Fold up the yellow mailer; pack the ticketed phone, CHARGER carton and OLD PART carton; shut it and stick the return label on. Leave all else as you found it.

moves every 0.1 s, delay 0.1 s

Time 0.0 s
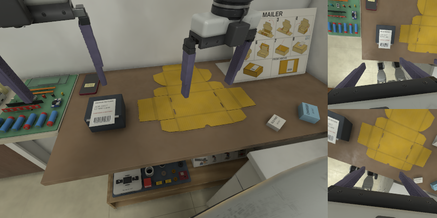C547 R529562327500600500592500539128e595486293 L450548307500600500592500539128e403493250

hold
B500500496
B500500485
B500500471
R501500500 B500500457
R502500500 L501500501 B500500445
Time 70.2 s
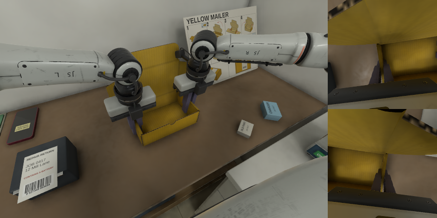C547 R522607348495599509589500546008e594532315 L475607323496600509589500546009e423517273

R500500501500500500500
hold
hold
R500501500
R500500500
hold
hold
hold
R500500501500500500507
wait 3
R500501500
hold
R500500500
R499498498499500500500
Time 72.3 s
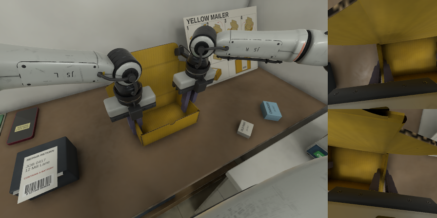C547 R521604347496600508589500546016e594531315 L475607323496600509589499546009e422517272

hold
R501501501
R501505501
R501508501
R501510501500500500497
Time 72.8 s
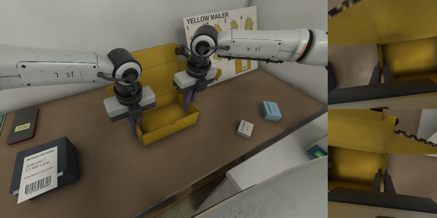C547 R522604348496600508589500546009e594532315 L475607323496600509589499546009e422517273

R501514501
R501518501
R501522501
R501525500
R501526500
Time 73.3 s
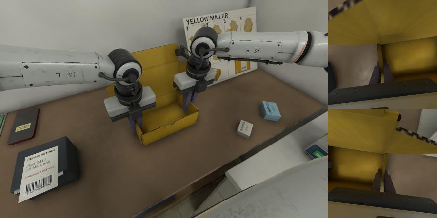C547 R522605349495599509589500546009e594533316 L475608324496600509589500546009e423517273

hold
hold
R502516499
R502512499
R501508499
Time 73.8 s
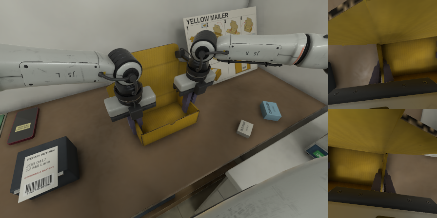C547 R522607349495599510589500546008e595533316 L475607324496600509589500546009e423517273

R501506498
hold
hold
R501503499498500499504
R501500499499500500500
R502499497504500502500
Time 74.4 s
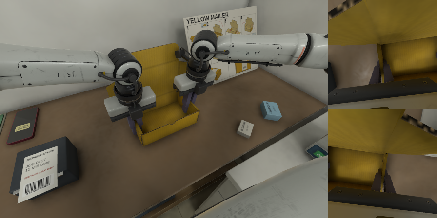C547 R522606348495599510589500546013e595533315 L475607323496600509589500546009e423517273

R503497497510500505500
R503497496514500507500
R502497496515500508496
R502497496514499508500
R503497497513499507500 L498504499499500500515
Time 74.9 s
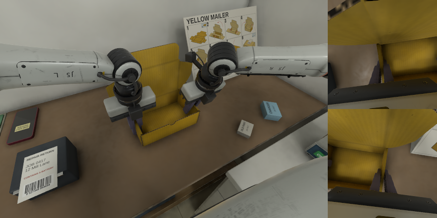C547 R523605346482593533588500547013e607535306 L475607323496600509589499546009e422517272

R502499498508500504500
R501500499503500501500
hold
L500500501
L500484500
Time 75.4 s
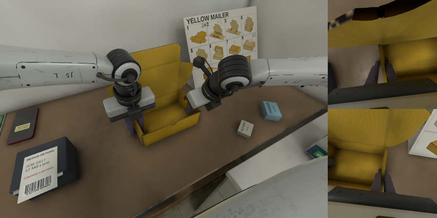C547 R523604345479589540588499547009e610535303 L475608323496600508589500545024e422517272

L500466500
L500457500
L500461499499499501500
L496477497497499501500
L492495495495499501500
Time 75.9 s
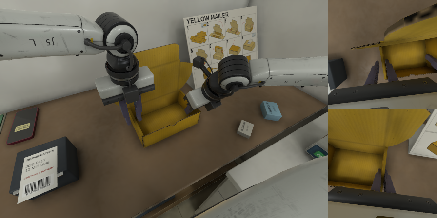C547 R523604345479589540588500547009e610535303 L474590322496600506589501546024e421509270

L493507496496499501500
L497512499
L500514500
L499514500
L499504500
